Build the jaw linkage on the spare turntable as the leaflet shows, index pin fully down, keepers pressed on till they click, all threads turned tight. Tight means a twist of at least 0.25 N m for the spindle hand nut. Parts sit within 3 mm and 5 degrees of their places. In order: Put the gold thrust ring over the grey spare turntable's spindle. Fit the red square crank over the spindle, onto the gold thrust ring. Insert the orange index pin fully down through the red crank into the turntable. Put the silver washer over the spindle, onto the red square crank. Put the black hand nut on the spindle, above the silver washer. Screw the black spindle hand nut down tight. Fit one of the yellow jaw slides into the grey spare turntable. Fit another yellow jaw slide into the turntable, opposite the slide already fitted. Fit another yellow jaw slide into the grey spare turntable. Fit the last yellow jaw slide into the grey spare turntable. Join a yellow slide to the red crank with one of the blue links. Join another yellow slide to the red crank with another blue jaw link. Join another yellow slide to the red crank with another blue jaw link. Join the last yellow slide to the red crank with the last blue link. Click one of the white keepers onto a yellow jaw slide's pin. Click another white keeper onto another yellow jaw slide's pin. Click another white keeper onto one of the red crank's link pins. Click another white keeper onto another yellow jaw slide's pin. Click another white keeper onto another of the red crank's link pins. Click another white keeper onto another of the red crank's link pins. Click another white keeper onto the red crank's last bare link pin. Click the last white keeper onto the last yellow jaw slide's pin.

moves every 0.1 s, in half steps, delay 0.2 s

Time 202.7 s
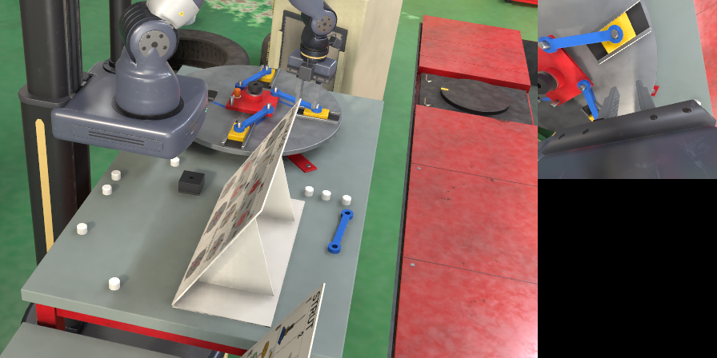C534 R549728659499600502592501461033e505600643

R542516385497490497500
R540514384499492498500
R535514383499492498500
R531514381499494498500
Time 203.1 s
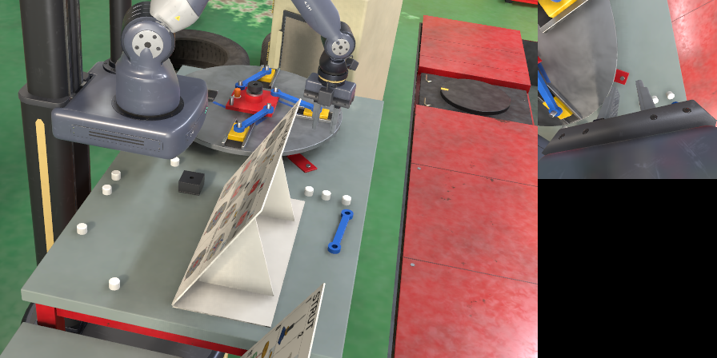C534 R558731634500600501595500468033e511604630

R526514380499496498500
R523512380
R519510378
R513510383
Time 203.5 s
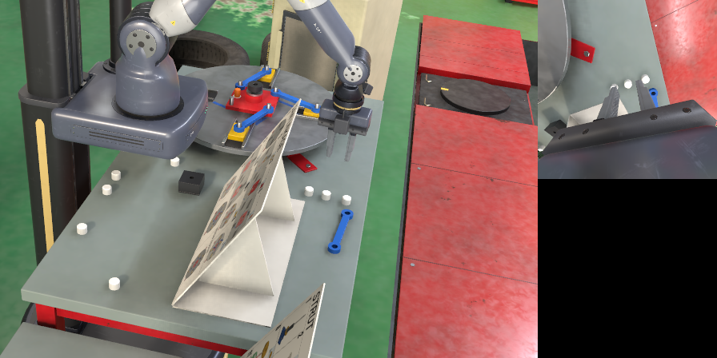C534 R565734609500600501596500471033e516609615

R508512390
R504516404
R497518424
R495518450
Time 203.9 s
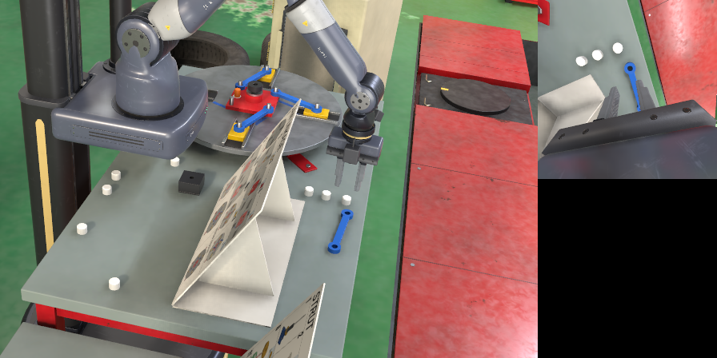C534 R568736584500600501596500471033e517615602

R496516470
R497512484
R498506494
hold
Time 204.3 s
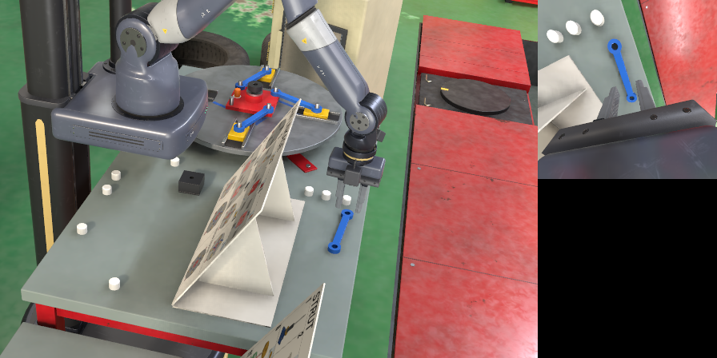C534 R567740574500600501596500471033e518618597

hold
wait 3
R497498503
hold
hold
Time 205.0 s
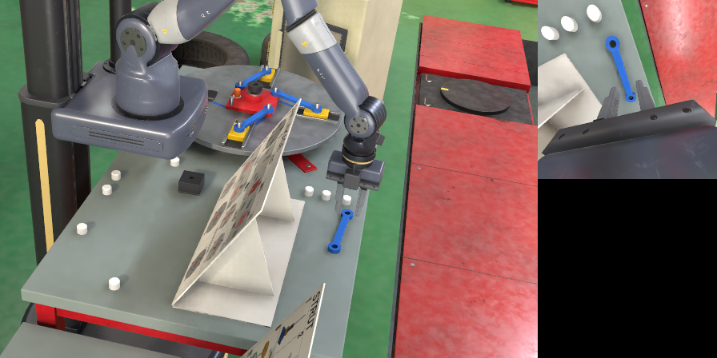C534 R567741574500600501596500471033e518618597

R498498501
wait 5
R497512503
R494526505
R492542509498500501500
